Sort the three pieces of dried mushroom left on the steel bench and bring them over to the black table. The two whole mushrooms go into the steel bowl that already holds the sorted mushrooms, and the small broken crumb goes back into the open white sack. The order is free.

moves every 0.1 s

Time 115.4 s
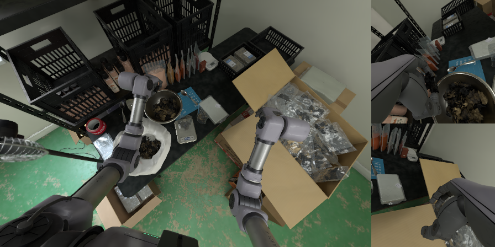C569 R591652309500600500525500597052t515513624i524580625m505580626r489540566l473538559e557644223 L460667361500600500455500411011t515472608i523434610m505456569r489459562l473461556e443638264

L495556494500490500500
L495556495500491500500
L495555495501491500500
L494556494501490500500
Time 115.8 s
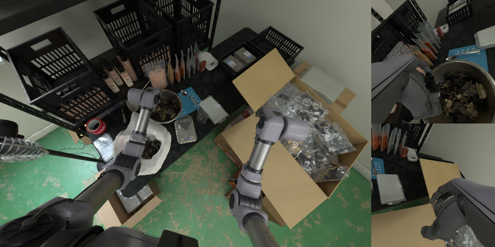C569 R591652309500600500525500597052t515513624i524580625m505580626r489540566l473538559e557644223 L457690359500600500467500405011t515472608i523434610m505456569r489459562l473461556e443642257

L495557494500491500500
L496556496500494501500
L498554498501496501500
L499544499501498500500
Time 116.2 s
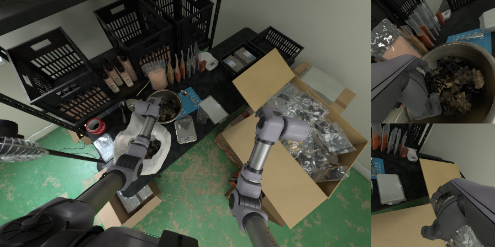C569 R591652309500600500525500597052t515513624i524580625m505580626r489540566l473538559e556644223 L456713357500600499475500403011t515472608i523434610m505456569r489459562l473461556e445642256

L500536499
L500525501
L500517501
L500509500
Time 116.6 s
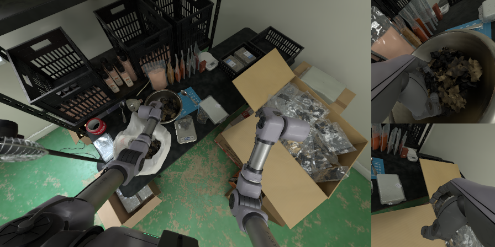C569 R591652309500600500525500597052t515513624i524580625m505580626r489540566l473538559e556644223 L456723357500600500475500403011t515472608i523434610m505456569r489459562l473461556e447639261

L500503500
hold
L500500500
Lt500499500i500501500
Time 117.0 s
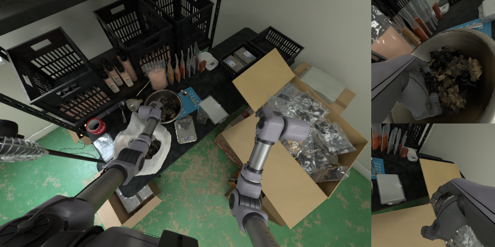C569 R591652309500600500525500597052t515513624i524580625m505580626r489540566l473538559e556644223 L456723357500600500475500403011t515472608i523434610m505456569r489459562l473461556e447639262

Lt500503502i500497502m500500502r500501501l500501501
Lt500511506i501489506m500501503r500501503l500501503
Lt500515507i501486506m500501504r500501504l500501503
Lt500515506i501485506m500500503r500500503
